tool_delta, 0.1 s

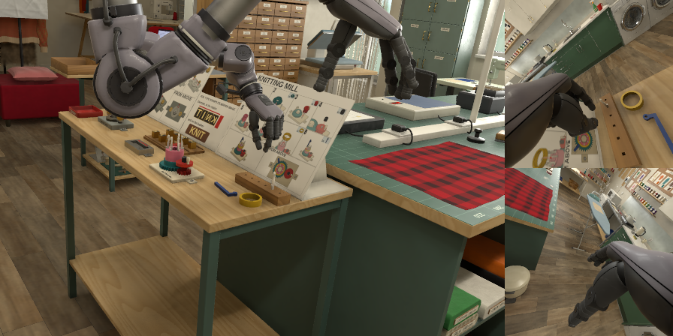R 168 107 701, 1 100 0, 99 -1 13, 96, tips 15 -12 123, 26 105 124, 5 106 125, -16 106 122, -40 102 103. L 65 370 1224, 9 99 -7, -72 11 68, 5, tips 15 -32 124, 22 -60 125, 5 -43 74, -11 -40 66, -27 -37 59. Base. Camera 496, 3 33 94, 100 -9 0

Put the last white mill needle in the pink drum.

R500500500500500500500t500500500i500500500r500500500 L510454515500498482499t500500500i500500500m500500499r500500499l500500500 B500500500
